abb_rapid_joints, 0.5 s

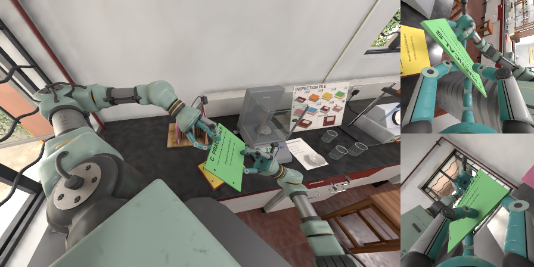R joints 41 3 -53 62 -54 91 -128, 420 151 1128, -39 79 47, -20 43 -88, 60, tips 0 15 131, 41 30 147, -39 30 147. L joints 102 93 -102 134 -65 52 -59, 342 236 1182, 24 -81 -54, 22 -50 84, 30, tips 0 20 146, 22 -12 147, -22 -11 147. Torso joints 491. Base. Head 43 45. Camera 85 59 1529, 51 48 -71, 68 -73 0
T_ROB_R: MoveAbsJ [41.3,3.3,-53.3,62.0,-53.7,91.4,-128.0], vmax, fine, tool0;
T_ROB_R: g_MoveTo 60.4;
T_ROB_R: Set_thumb [0.0,15.1,130.6];
T_ROB_R: Set_index [40.7,30.2,146.9];
T_ROB_R: Set_middle [-38.7,29.5,147.5];
T_ROB_L: MoveAbsJ [101.8,92.8,-102.3,133.7,-64.9,52.3,-59.4], vmax, fine, tool0;
T_ROB_L: g_MoveTo 30.1;
T_ROB_L: Set_thumb [0.0,19.6,146.5];
T_ROB_L: Set_index [22.1,-11.8,146.7];
T_ROB_L: Set_middle [-21.8,-11.3,147.2];
Set_torso [491.3];
Set_base [0.0,0.0,0.0];
Set_head [43.0,45.1];

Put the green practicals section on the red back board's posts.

T_ROB_R: MoveAbsJ [39.1,6.4,-52.6,62.5,-55.1,86.0,-128.0], vmax, fine, tool0;
T_ROB_R: g_MoveTo 45.8;
T_ROB_R: Set_thumb [0.0,29.1,113.6];
T_ROB_R: Set_index [35.9,18.7,146.7];
T_ROB_R: Set_middle [-31.9,16.1,146.4];
T_ROB_L: MoveAbsJ [102.2,93.5,-98.0,130.8,-72.7,66.7,-56.3], vmax, fine, tool0;
T_ROB_L: g_MoveTo 23.9;
T_ROB_L: Set_thumb [0.0,19.3,145.9];
T_ROB_L: Set_index [17.1,-9.7,146.8];
T_ROB_L: Set_middle [-17.4,-10.2,147.1];
Set_base [0.0,0.1,0.0];
